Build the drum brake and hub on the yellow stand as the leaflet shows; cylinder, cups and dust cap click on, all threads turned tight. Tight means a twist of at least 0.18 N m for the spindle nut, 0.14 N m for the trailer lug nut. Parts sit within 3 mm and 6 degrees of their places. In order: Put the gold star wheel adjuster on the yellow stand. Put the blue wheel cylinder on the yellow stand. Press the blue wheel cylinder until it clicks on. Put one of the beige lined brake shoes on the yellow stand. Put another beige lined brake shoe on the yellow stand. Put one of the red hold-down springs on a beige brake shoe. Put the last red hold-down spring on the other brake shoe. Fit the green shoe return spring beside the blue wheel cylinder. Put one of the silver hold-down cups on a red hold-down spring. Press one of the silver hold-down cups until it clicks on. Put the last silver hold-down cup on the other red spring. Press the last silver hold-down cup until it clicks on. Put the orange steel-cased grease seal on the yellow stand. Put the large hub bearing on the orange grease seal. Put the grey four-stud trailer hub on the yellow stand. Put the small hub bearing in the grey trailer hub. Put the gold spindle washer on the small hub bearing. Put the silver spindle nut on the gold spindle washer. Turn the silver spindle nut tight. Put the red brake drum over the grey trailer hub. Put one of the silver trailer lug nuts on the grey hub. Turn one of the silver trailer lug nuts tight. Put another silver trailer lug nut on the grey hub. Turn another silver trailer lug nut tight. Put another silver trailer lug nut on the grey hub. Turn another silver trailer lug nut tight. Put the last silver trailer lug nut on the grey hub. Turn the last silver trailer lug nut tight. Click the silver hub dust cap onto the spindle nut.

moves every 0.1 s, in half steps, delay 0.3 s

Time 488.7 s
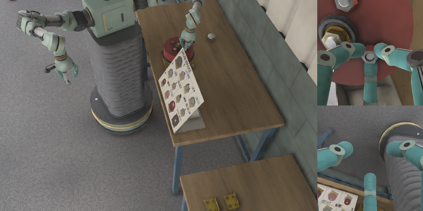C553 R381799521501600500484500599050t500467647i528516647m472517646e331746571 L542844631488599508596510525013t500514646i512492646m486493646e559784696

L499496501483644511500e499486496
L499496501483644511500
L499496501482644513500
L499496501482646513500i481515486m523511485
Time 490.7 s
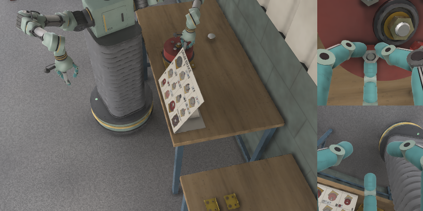C553 R381799521501600500484500599050t500467647i528516647m472517646e331746571 L542844631488599507441487580013t500515647i513494645m488493645e558776696

hold
hold
L497494503500496500500t500490495i489507494m510506494
L497492503500492500500t500501500i499500500m501500500
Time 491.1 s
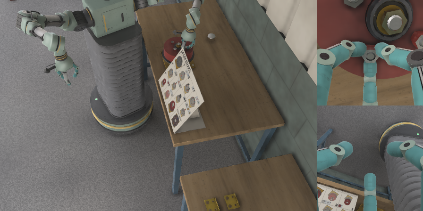C553 R381799521501600500484500599050t500467647i528516647m472517646e331746571 L542844631488599508453488587013t500515647i513494646m488493645e558776696

L497482503501478499500t500502500i501499500m499499500
L499472501506458497500t500502500i502499500m498499500
L499474501511424494500t500503499i502499499m498499499
L499484501514394491500t500502500e499492493
L500494503515374490500t500502500i502499500m498500500
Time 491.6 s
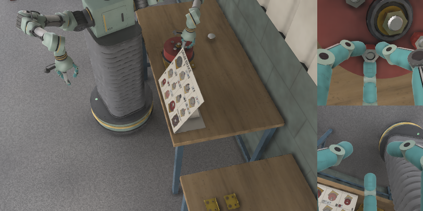C553 R381799521501600500484500599050t500467647i528516647m472517646e331746571 L542843631488599507446488583018t500517647i515493647m486491646e558775697

L500498503515366490500i501498500m498499501
L500498503515364490500i501498501
L499498501515364490500
L499498501517362489500
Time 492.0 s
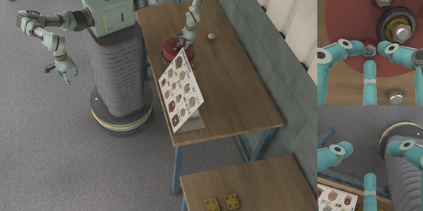C553 R381799521501600500484500599050t500467647i528516647m472517646e331746571 L542840631488599508412486545021t500520647i517492646m485491645e558775696

L499498501517362489500m499500501
L500498503517362489500
L499498501515364490500e501506496
L500498503515364490500
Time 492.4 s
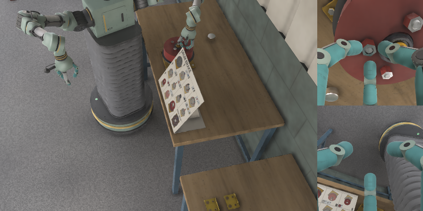C553 R381799521501600500484500599050t500467647i528516647m472517646e331746571 L542840631488599508406491466024t500520647i518490647m483490646e558777696

L499498501517364489500
L499498501517362489500
L499498501517362489500
L499498501517362489500
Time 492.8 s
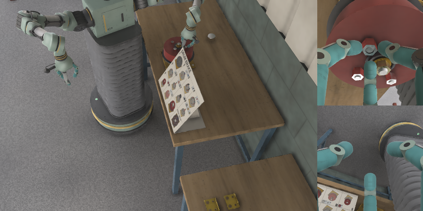C553 R381799521501600500484500599050t500467647i528516647m472517646e331746571 L542840631488599508461502408025t500520647i518490647m482490647e558778696

L500496503517364489500e501506496
L500498503517364489500
L499496501514364489500
L499498501515362490500
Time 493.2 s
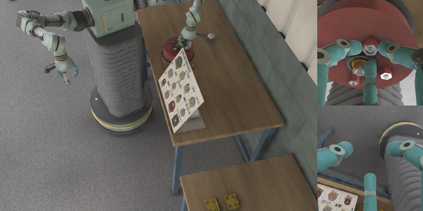C553 R381799521501600500484500599050t500467647i528516647m472517646e331746571 L542840631488599508549513414025t500520647i518490647m482490647e559780696

L497498503515362490500e501508496
L499498501517362489500
L499498501517364489500
L499498501517364489500
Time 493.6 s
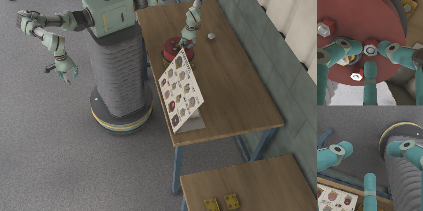C553 R381799521501600500484500599050t500467647i528516647m472517646e331746571 L542840631488599508597513478025t500520647i518490647m482490647e559782697

L499500501515368490500
L499510501513394493500
L499520501508428494500e501510496
L499518504506462497500
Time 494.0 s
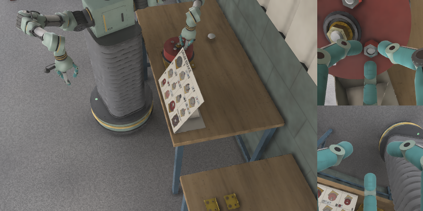C553 R381799521501600500484500599050t500467647i528516647m472517646e331746571 L542840631488599508588507548025t500520647i518490647m482490647e559783696

L500510503501484499500
hold
L499498501
hold
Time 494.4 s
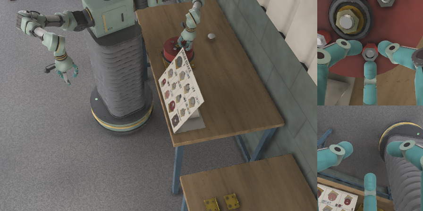C553 R381799521501600500484500599050t500467647i528516647m472517646e331746571 L542843631488599508553499585025t500520647i518490647m482490647e559785696

hold
Lt500495500i495503500m505502500
L499498501500504500500
L499498501499508501500t500495500i495503500m505503500
L499498501499518501500t500499500i499500500m505503500
L499498501493554504500t500494497i491505495m509505495
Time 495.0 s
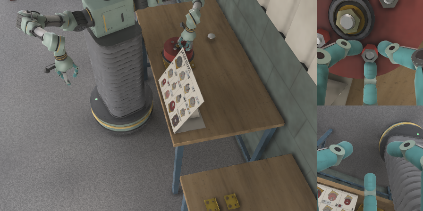C553 R381799521501600500484500599050t500467647i528516647m472517646e331746571 L542844631488599508552499586022t500519647i517490647m483491647e559785696

L499498501487596507500t500487493i483510489m516509489
L499498501485628510500t500487493m517509489
L500496503482640510500m516508490
L499496501482644510500t500488494i483511490m517508490e499484496
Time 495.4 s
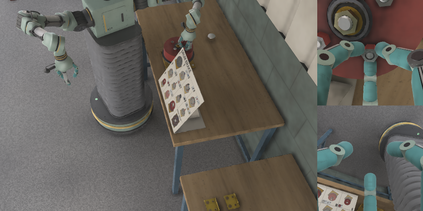C553 R381799521501600500484500599050t500467647i528516647m472517646e331746571 L542844631488599508567502574015t500516647i513492647m487493647e559785696

L499496501483644511500t500486493i481513488m519510488
L499496501483644511500t500488494i484512489m518509489
L499496501483644511500t500486493i482513488m520510487
L499496501482644510500
